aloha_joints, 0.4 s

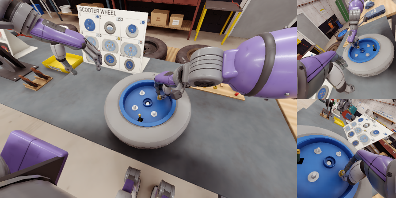R joints 133 28 -109 119 62 -45 50, 446 57 74, 1 0 -100, 57 82 0, 1, tips 16 35 124, 19 57 125, 6 45 63, -10 43 56. L joints 149 99 -96 125 112 -75 -22, 374 316 197, 0 0 -100, -64 76 0, 60, tips 15 -9 124, 21 -85 125, 4 -84 125, -12 -85 122. Torso joints 342. Base. Head 19 55. Camera 180 23 411, 55 19 -81, 33 -94 0
[2.602, 1.730, -1.676, 2.179, 1.961, -1.302, -0.385, 0.63, 0.015, -0.009, 0.124, 0.021, -0.085, 0.125, 0.004, -0.084, 0.125, -0.012, -0.085, 0.122, 2.326, 0.481, -1.904, 2.085, 1.087, -0.791, 0.877, 0.01, 0.016, 0.035, 0.124, 0.019, 0.057, 0.125, 0.006, 0.045, 0.063, -0.010, 0.043, 0.056, 0.342, 0.000, 0.000, 0.000, 0.333, 0.951]

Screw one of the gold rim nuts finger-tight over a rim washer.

[2.604, 1.733, -1.675, 2.178, 1.964, -1.305, -0.387, 0.63, 0.015, -0.009, 0.124, 0.021, -0.085, 0.125, 0.004, -0.084, 0.125, -0.012, -0.084, 0.122, 2.316, 0.462, -1.886, 2.115, 1.013, -0.862, 1.022, 0.00, 0.024, 0.059, 0.114, 0.019, 0.038, 0.116, 0.006, 0.045, 0.063, -0.010, 0.043, 0.056, 0.342, 0.000, 0.000, 0.000, 0.333, 0.951]
